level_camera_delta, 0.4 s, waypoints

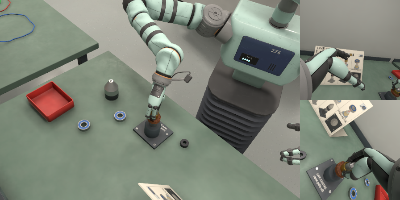R 72 683 533, 0 100 0, -46 0 -89, 21, tips 13 21 104, 20 55 106, 5 54 105. L 353 457 302, -74 55 39, 51 8 86, 81, tips 13 10 103, 18 -89 104, 3 -89 105. Base. Camera 806, 6 75 66, 100 -8 0

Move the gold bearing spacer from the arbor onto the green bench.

R501455499500500500485t502520494i498489497m500491497 L500500500500500500500 B500500500
